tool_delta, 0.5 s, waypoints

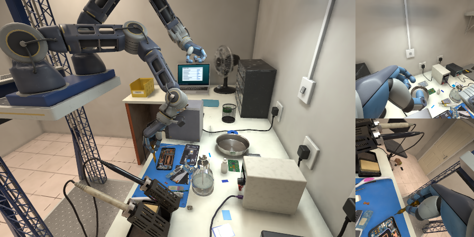R -119 405 548, -3 99 -11, -95 -6 -31, 1, tips 13 33 103, 20 46 105, 4 48 105, -9 32 49. L 71 127 787, -14 71 -69, -98 0 20, 14, tips 14 -21 91, 14 -58 92, 5 -36 62, -9 -34 55. Camera 516, -3 45 89, 100 6 0

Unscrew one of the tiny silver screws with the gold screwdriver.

R498494505500500500499t501515494i498493497m501490495r500500500 L500500500500500500501t500500500i501500500m500500500r500500499
